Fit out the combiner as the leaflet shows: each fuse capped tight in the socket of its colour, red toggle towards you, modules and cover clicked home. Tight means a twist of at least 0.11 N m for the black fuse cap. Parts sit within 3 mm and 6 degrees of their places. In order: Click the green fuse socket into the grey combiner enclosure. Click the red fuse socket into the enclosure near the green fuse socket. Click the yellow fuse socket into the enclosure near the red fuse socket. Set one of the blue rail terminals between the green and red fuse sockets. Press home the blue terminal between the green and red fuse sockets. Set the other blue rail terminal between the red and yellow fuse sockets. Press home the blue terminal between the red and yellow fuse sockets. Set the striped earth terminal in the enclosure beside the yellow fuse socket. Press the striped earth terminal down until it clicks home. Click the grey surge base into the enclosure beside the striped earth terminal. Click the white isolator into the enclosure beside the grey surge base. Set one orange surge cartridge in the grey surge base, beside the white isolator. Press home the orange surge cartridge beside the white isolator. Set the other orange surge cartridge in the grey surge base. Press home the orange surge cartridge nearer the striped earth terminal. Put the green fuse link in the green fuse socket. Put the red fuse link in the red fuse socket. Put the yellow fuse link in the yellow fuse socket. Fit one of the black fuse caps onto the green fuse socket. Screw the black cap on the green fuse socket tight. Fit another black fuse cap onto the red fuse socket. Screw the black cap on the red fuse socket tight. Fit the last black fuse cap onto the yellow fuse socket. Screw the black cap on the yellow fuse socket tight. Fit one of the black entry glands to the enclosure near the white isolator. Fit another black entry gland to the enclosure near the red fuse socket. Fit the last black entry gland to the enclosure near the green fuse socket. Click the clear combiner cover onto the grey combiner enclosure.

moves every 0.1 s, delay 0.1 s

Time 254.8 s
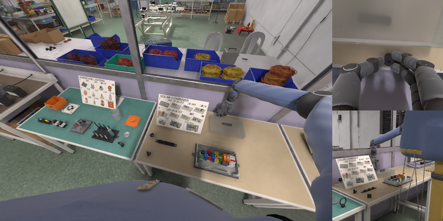C550 R636720416500600500403500524015t500481676i515518678m485518678e649582319

R499483499
R498469496t500508497i500495498e507483498
R496458492500498500500e513476493
R490456480500491501500i500494498m500492498e520475487
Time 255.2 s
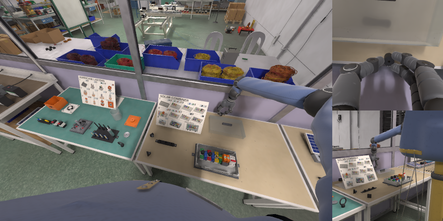C550 R635708414501600501403500523015t500481676i515518677m485518678e655574316

R486463467499483501500t500509496e523476481
R484476462499474500500t500509497
R483489462499467500500m500492497
R483497464499464501500m500491497
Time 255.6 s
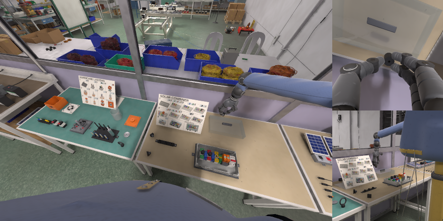C550 R629697400500600501401501486015t500481676i515518677m485518679e665565307

R484499466499464501500
R486499468499464500500e508490491
R486499470499464500500e506489493
R487498472499464500500e506490492
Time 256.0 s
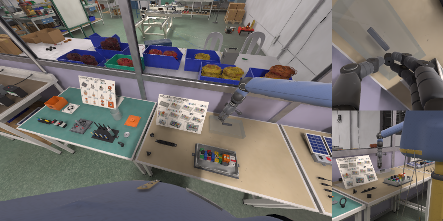C550 R623697386500600501424500435015t500481676i515518677m485518678e670559301

R488499472499464501500e506493492
R488498474499464501500e505494494
R488499473500464500500e505494494
R488499474500465500500e504492495
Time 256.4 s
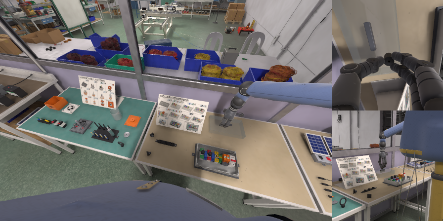C550 R618697374500600500470500405015t500481676i515518677m485518678e673555298

R488498475499465500500
R488499474499464500500
R489498475500464500500
R489498475500464500500e508506489
